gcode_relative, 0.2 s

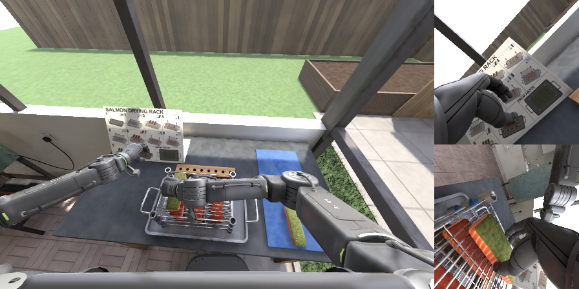R 365 160 170, 46 2 -89, 5 100 5, 42, tips 11 11 104, 20 66 105, 5 65 105, -9 36 47, -18 35 43. L 529 332 175, 39 -1 -92, -91 14 -39, 27, tips 12 -20 104, 20 -59 105, 6 -59 106, -8 -33 55, -18 -32 50. Base. Head 0 49. Camera 132 3 702, 66 0 -75, 0 -100 0

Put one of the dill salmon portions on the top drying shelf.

T1 G91 G1 X-0.5 Y-0.1 Z-0.9 A0.0 B0.0 C0.0 S40.7
T1 M100 (thumb) -0.9 -13.0 1.0
T1 M100 (index) 0.9 6.2 0.1
T1 M100 (middle) 0.1 7.2 1.1
